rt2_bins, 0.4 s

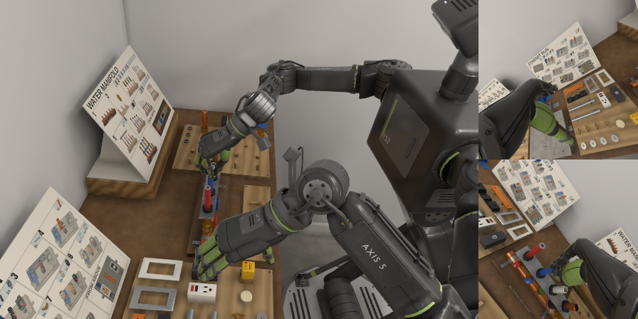R 552 -46 1008, 6 -8 -99, 98 21 4, 0, tips 14 38 124, 23 50 125, 6 57 126, -10 41 60, -21 40 55. L 519 299 1113, 0 0 -100, -100 0 0, 96, tips 15 12 123, 21 -106 124, 4 -106 125, -13 -107 122, -28 -104 102. Base. Camera 584 650 1635, -11 -76 -64, -99 8 8

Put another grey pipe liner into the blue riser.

0 128 128 127 128 128 128 217 128 118 129 128 136 129 128 138 129 128 128 129 128 128 129 128 128 128 128 128 128 0 128 128 128 128 128 128 128 128 128 128 128 128 128 128 128 128 128 128
